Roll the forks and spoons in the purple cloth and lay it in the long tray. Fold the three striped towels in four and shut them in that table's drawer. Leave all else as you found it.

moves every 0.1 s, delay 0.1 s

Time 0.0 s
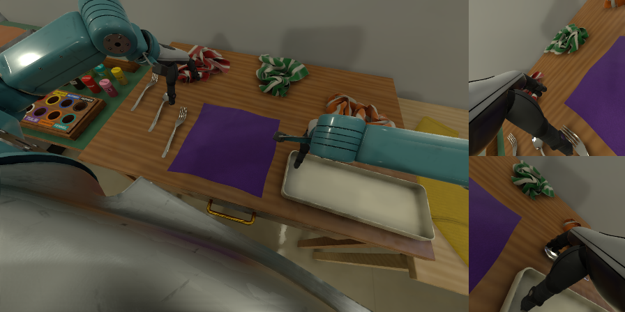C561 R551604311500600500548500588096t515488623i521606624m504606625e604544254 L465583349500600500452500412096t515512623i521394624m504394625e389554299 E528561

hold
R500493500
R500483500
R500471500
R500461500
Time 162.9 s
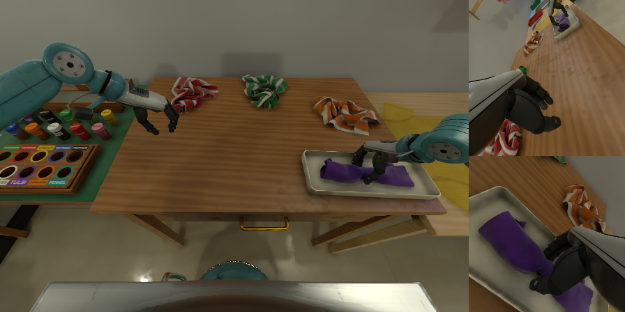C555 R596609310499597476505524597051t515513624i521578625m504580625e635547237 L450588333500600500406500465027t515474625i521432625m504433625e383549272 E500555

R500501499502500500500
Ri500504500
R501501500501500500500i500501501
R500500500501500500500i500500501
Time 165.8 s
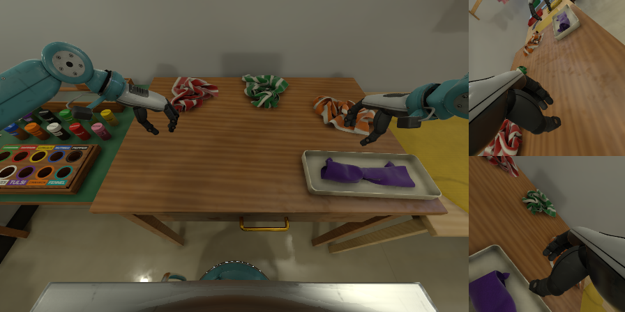C555 R583582325500600500482500598052t515513624i521581626m504580625e632552246 L450587332500600500406500465027t515474625i521432625m504433625e383549272 E500555

hold
B503504500
B510513501
B518526502
B525535503
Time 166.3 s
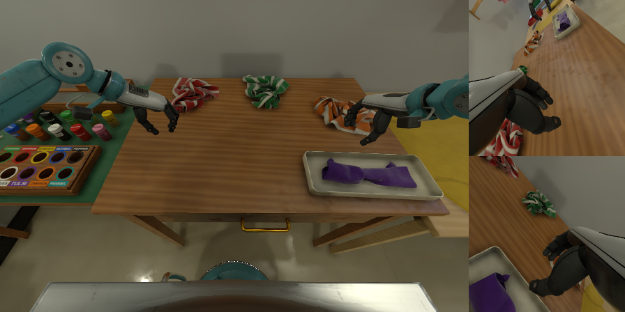C555 R583582325500600500482500598052t515513624i521581626m504580625e631552247 L450587333499600500406500465027t515474625i521432625m504432625e382549273 E500555

B526536503
B521529503
B512517502
hold
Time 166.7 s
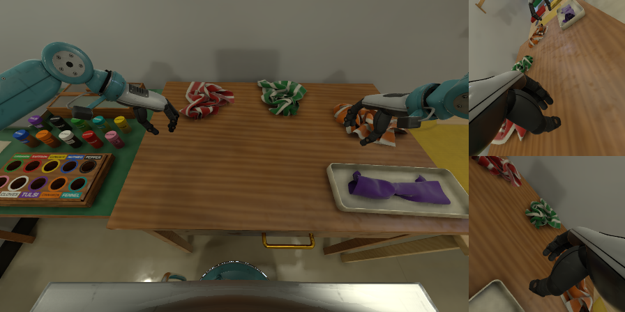C555 R583582325501600500482500598052t515513624i521581626m504580625e633551246 L451588332500600500406500465027t515474625i521432625m504433625e384549271 E500555

hold
hold
hold
hold
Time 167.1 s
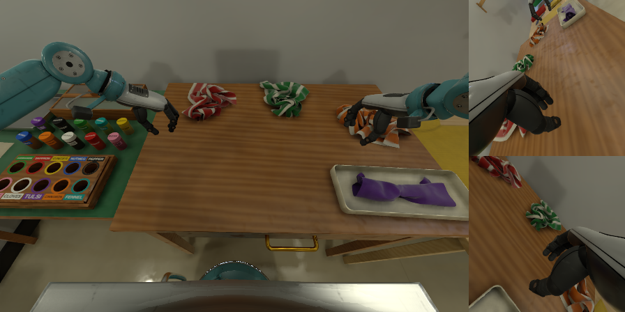C555 R583582325500600500482500598052t515513624i521581626m504580625e632551246 L450587332500600500406500465027t515474625i521432625m504432625e383549272 E500555

hold
hold
R499500499t500502500i500498500m500499500 L502499505500496500500t500505500i500495500m500495500
R498500497500499500500t500507500i500496500m500498500 L505499510500492500500t500509500i500491500m500491500
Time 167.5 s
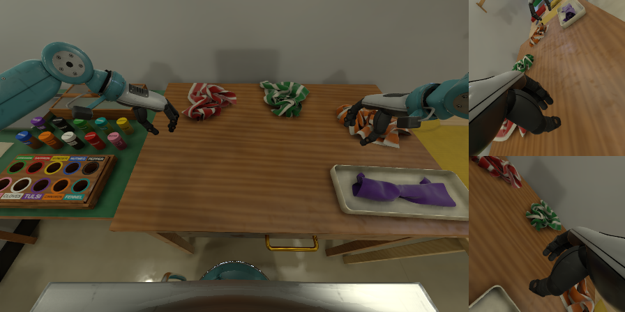C555 R583582325500600500482500598052t515513624i521581626m504580625e632551246 L451587333500600500406500465027t515474625i521432625m504432625e383549272 E500555

R498500496t500502500i500499500m500499500 L509498515500488500500
R497500495500498500500t500499500 L512498519500485500500
R496500495500498500500 L513499521500483500500
R496500495500498500500 L513499521500483500500
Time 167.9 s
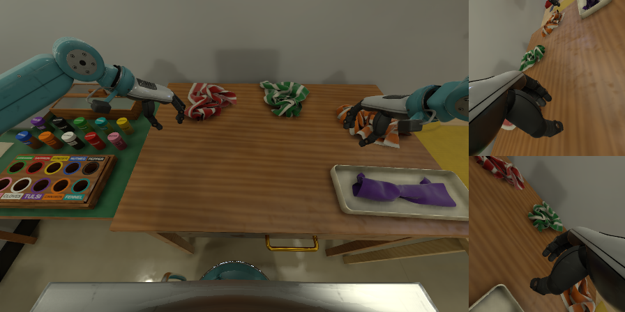C555 R582582323500600500480500598048t515516624i521579626m504579625e633551245 L455587339500600499415500448044t515482625i521424625m504424625e386549275 E500555

R496500496 L513499520501483500500
R495500496500498500500 L513499519501483500500
R494500497 L514500519500483500500
R494500498500498500500 L514500519500483500500
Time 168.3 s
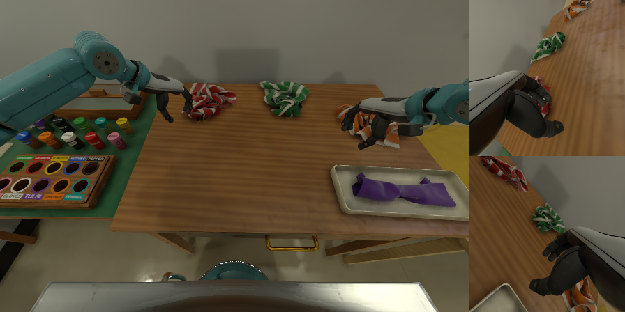C555 R580582322501600500478500597049t515515624i521579626m504579625e633550245 L460586348500600500430500428044t515482625i521424625m504424625e391549281 E500555

R495500499500498501500 L514500518501483500500
R495500499500498501500 L514500517501483500500
R494500500500497500500 L514501516500483500500
R493500500500496500500 L514501515500482500500
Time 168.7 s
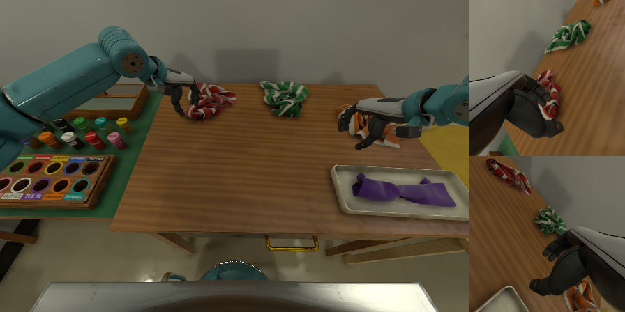C555 R577582321500600500475500597049t515515624i521579626m504579625e633551245 L466586356500600500450500413044t515482625i521424625m504424625e399549287 E500555

R493500501500495500500 L515503515500483500500e521497513
R492500501500495500500 L515504515501483500500
R492500502500496500500 L515506514501483500500
R491500502500496500500 L515507514500483500500
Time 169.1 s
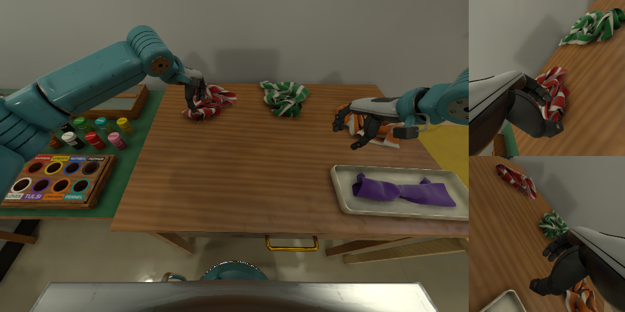C555 R574582321500600500468500595049t515515624i521579626m504579625e631553248 L472588362500600500474500403044t515482625i521424625m504424625e408549292 E500555

R491500502500496500500 L515507513500483501500
R491500502500496500500 L515508513500483501500
R491500503500496500500 L516509512501483500500
R491500504500496500500 L515509511501484500500
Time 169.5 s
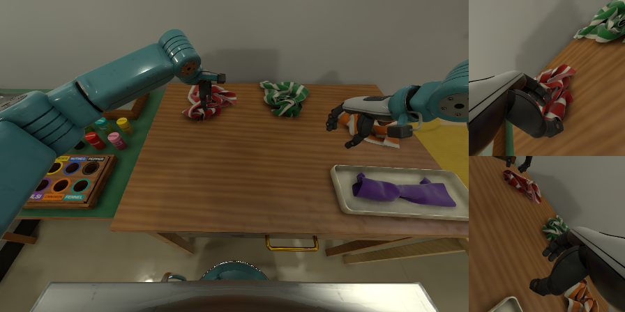C555 R570582322500600500463500593049t515515624i521579626m504579625e630555251 L479591368500600499499499400044t515482625i521424625m504424625e420550297 E500555

R492500504500497500500 L512508508500487500500
R495500503500498500500 L508505506500491500500
L504502503
R499500500
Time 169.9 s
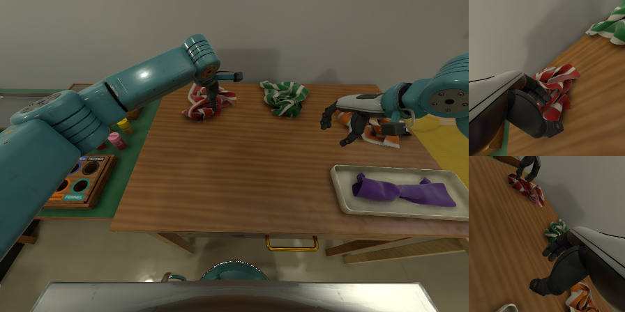C555 R568582324500600500459500591049t515515624i521579626m504579625e628557254 L483594371500600500516500401044t515482625i521424625m504424625e430551299 E500555

hold
hold
L501502503t500495500i500502500m500503500
L501503506500502500500t500493500i500508500m500505500
L502505509500504500500i500505500
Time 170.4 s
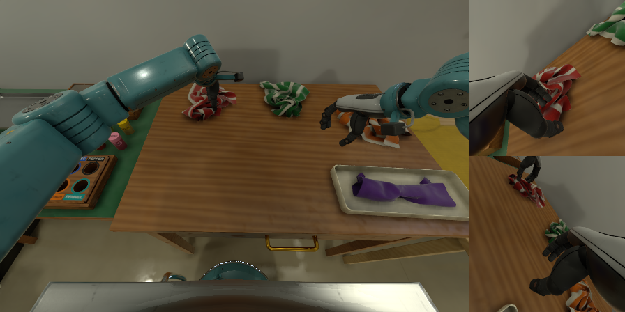C555 R568582324500600500459500591049t515515624i521579626m504579625e628558254 L483594371500600500516500401043t515482625i521424625m504424625e431551299 E500555

L502507512500505500500t500495500i500505500m500505500
L502509512501505500500i500504500m500505500
L502509511501505500500t500499499i500501500m500500501
L502510511501505500500t500492498i500504499m500502499
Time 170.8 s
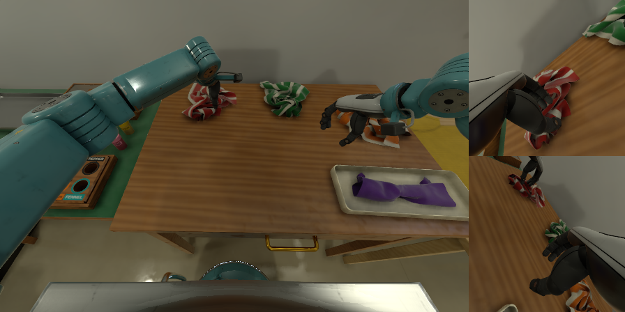C555 R568582324500600500459500591049t515515624i521579626m504579625e627558254 L484597376500600500509500400029t516475625i521431625m504431625e434551299 E500555

L501510510501505500500t500499500i500501500m500502500
L501511509501505500500t500496499i500503499m500503499
L501511508500505500500t500491498i500506499m500504499
L501512508t500502500i500500501m500500501
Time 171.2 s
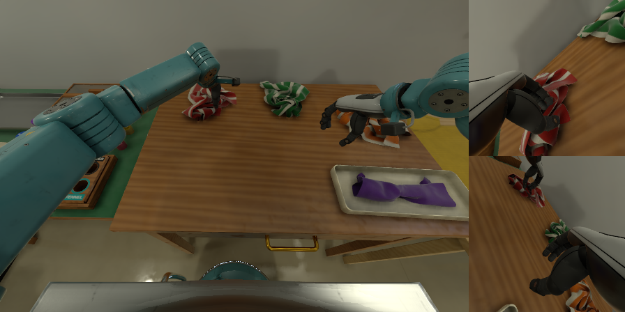C555 R568582324500600500459500591049t515515624i521579626m504579625e628557254 L485601380500600501502501400023t516471624i521434625m504433625e437552299 E500555

L501512508m500499501
L500513506
L500513503501501500500t500503501
L500514502
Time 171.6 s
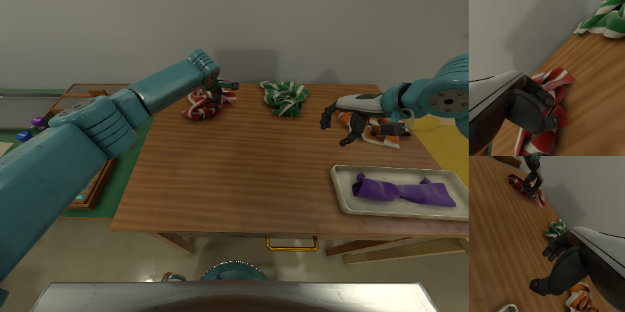C555 R568582324500600500459500591049t515515624i521579626m504579625e627557254 L485606383500600500499500400024t515472624i521434626m504433626e442553299 E500555

L500514501
L500511500
L500507500
hold
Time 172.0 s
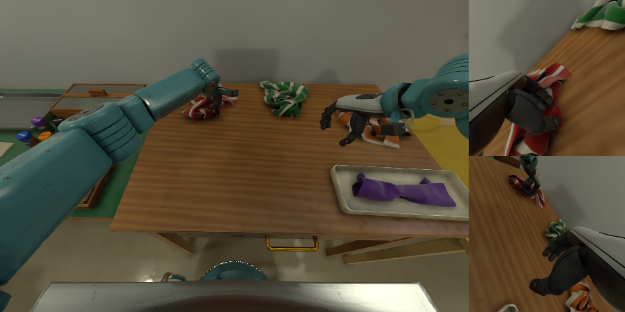C555 R568582324500600500459500591049t515515624i521579626m504579625e627557254 L485611384500600501498501400025t515473624i521434626m504434625e443556298 E500555

L500505499i500499500
hold
Li501498500
Lt500497500i500503500m500501501
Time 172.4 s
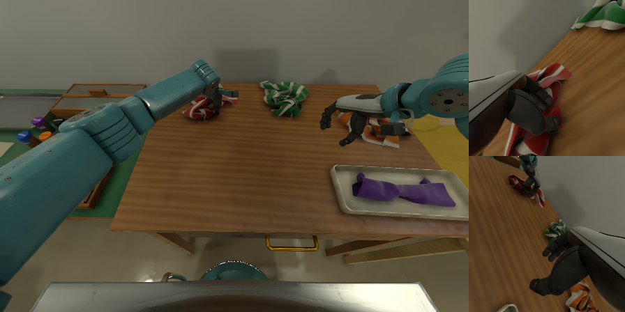C555 R568582324500600500459500591049t515515624i521579626m504579625e628558254 L485611384500600502498502400024t515473624i521434625m504434625e444556299 E500555

Lt500495500i500505500m500504501
Lt500495500
Lt500495500i500505500m500504501
L499505499t500496500i500505500m500504501
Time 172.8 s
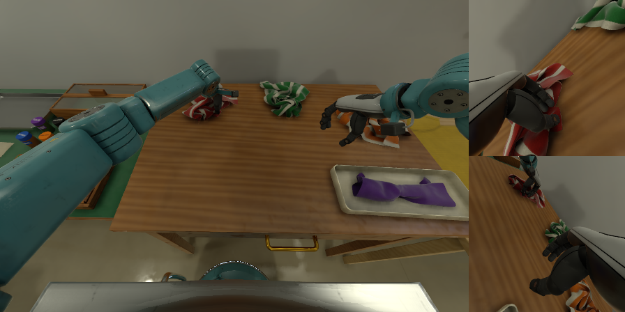C555 R568582324500600500459500591049t515515624i521579626m504579625e627558254 L485611384500600502498502400016t515469624i521439625m504438625e444556299 E500555

Lt500496500i500505500m500504500
Lt500496500i500506500m500504500
Lt500495500i500506500m500504501
Lt499495500i500506500m500504501
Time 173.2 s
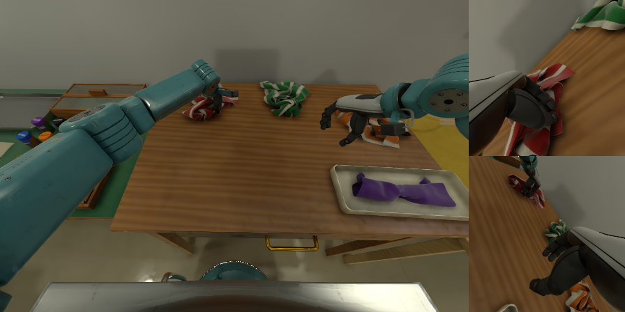C555 R568582324500600500459500591049t515515624i521579626m504579625e628558254 L485611384500600502498502400005t516464625i521444626m504443625e444556299 E500555

Lt499495500i500507499m500504501
Lt500495500i500507498m500505500
Lt500494499m500505500
Lt500493499m500504500
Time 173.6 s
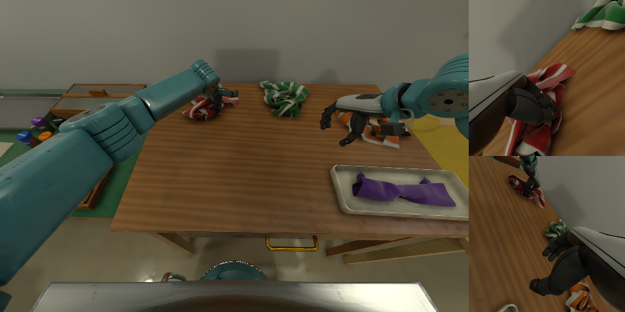C555 R568582324500600500459500591049t515515624i521579626m504579625e627558254 L485611384500600502498502400000t515460625i521450625m504449625e444556299 E500555

Lm500504500
Lt501488496i499508497m500502499
Lt503476490i498516493m500505497
L500504499t504468484i497522489m501508495
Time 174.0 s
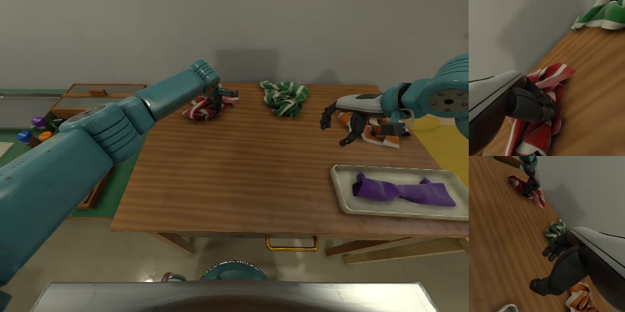C555 R568582324500600500459500591049t515515624i521579626m504579625e628558254 L485611384500600502498502400000t515458625i521450626m504452625e444556299 E500555

hold
hold
hold
L500504500
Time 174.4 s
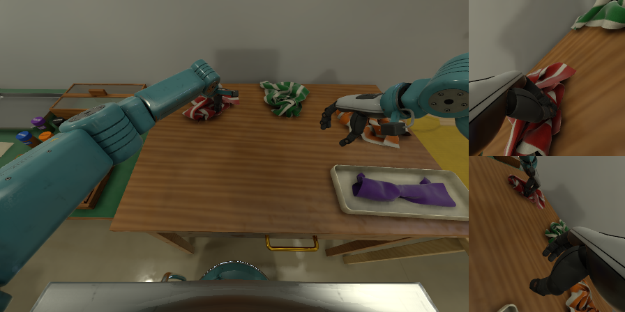C555 R568582324500600500459500591049t515515624i521579626m504579625e628558254 L485611384500600502498502400000t515456624i522450625m507453624e444556299 E500555

hold
Lm498507496
hold
L500504500
